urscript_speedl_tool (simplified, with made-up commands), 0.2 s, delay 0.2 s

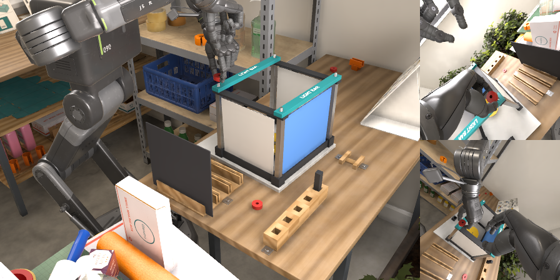R 10 402 1033, 7 100 7, 58 -9 81, 23, tips 15 28 125, 24 66 126, 7 66 126, -10 40 66, -22 39 59. L 0 543 1129, -1 100 0, -50 0 87, 13, tips 15 -26 124, 15 -64 125, 7 -45 62, -10 -43 56, -22 -42 51. Base. Camera 1629, -3 56 83, 100 5 0

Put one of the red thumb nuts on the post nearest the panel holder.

right: speedl(in_tool([0.000, 0.000, 0.000, 0.00, 0.00, 0.00]), a=5)
right: rq_move(194)
right: set_thumb([0.000, 0.000, 0.000])
right: set_index([0.000, 0.000, 0.000])
right: set_middle([0.000, 0.000, 0.000])
right: set_ring([0.000, 0.000, 0.000])
right: set_little([0.000, 0.000, 0.000])
left: speedl(in_tool([0.001, 0.000, 0.024, 0.00, 0.00, 0.00]), a=5)
left: rq_move(255)
left: set_thumb([0.000, 0.000, 0.000])
left: set_index([0.000, 0.000, 0.000])
left: set_middle([0.000, 0.000, 0.000])
left: set_ring([0.000, 0.000, 0.000])
left: set_little([0.000, 0.000, 0.000])
set_base([0.000, 0.000, 0.00])
